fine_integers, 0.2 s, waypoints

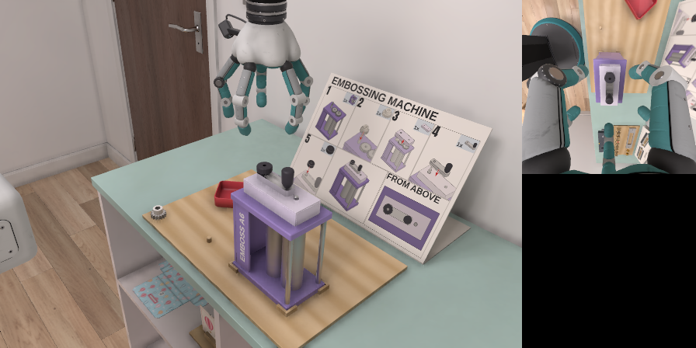R 572 -8 343, 0 0 -100, 55 -84 0, 104, tips 0 -60 147, 56 -18 147, 35 48 147, -35 48 147, -56 -18 147. Base. Camera 74 -512 653, 60 61 -52, 72 -69 1
57230,-847,34274,30078,8970,-81,10374,0,-6050,14697,5630,-1818,14677,3495,4808,14678,-3521,4818,14678,-5628,-1818,14678,0,0,0

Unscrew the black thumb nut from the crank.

57302,-668,32673,30785,6322,14,10390,0,-6049,14706,5745,-1912,14694,3487,4847,14677,-3615,4868,14696,-5745,-1910,14695,3,-2,0
